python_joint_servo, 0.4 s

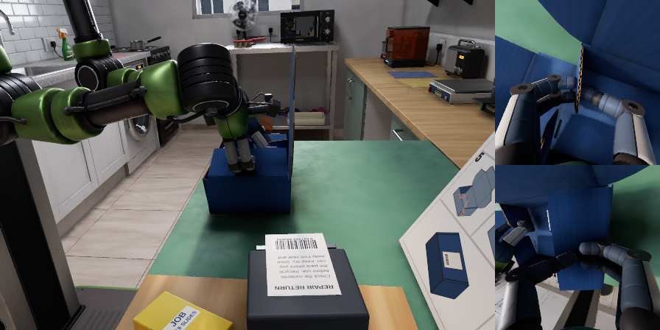R joints 5 12 91 63 -97 90, 567 -108 97, 15 38 -91, 8 -93 -37, 4, tips 0 -10 125, 12 11 128, -12 11 127. L joints -15 2 95 25 -51 100, 603 80 37, 55 15 -82, 27 -96 0, 0, tips 0 7 128, 12 -7 130, -12 -7 130. Torso joints 650. Base. Camera 656 -733 351, -13 91 -38, 99 12 -5
right.servo_j([0.080, 0.217, 1.584, 1.102, -1.686, 1.577])
right.gripper.move(0.004)
right.move_thumb(0.000, -0.010, 0.125)
right.move_index(0.012, 0.011, 0.128)
right.move_middle(-0.012, 0.011, 0.127)
left.servo_j([-0.270, 0.035, 1.652, 0.437, -0.892, 1.751])
left.gripper.move(0.000)
left.move_thumb(0.000, 0.007, 0.128)
left.move_index(0.012, -0.007, 0.130)
left.move_middle(-0.012, -0.007, 0.130)
torso.move(0.650)
base.move(0.000, 0.000, 0.000)

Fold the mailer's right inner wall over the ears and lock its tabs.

right.servo_j([0.076, 0.215, 1.588, 1.086, -1.682, 1.579])
right.gripper.move(0.000)
right.move_thumb(0.000, -0.002, 0.123)
right.move_index(0.012, 0.004, 0.126)
right.move_middle(-0.012, 0.006, 0.127)
left.servo_j([-0.267, 0.037, 1.641, 0.447, -0.892, 1.746])
left.move_thumb(0.000, -0.004, 0.122)
left.move_index(0.012, 0.003, 0.125)
left.move_middle(-0.012, 0.010, 0.115)
